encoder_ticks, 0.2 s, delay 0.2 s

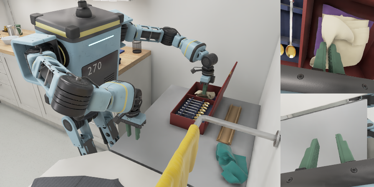R joints 101 27 -120 120 76 -64 5, 327 -109 101, 1 0 -100, -100 0 -1, 34. L joints 78 58 -85 75 82 -75 18, 488 453 86, -1 0 -100, 0 100 0, 7. Torso joints 511. Base. Camera 747 -718 750, -45 73 -50, 86 51 -2
3202,2361,680,3408,2913,1320,2103,34,2932,2703,1081,2902,2986,1197,2251,7,511,0,0,2048

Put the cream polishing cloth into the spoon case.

3202,2361,681,3408,2913,1320,2103,34,2925,2700,1081,2895,2984,1204,2248,5,511,0,0,2048
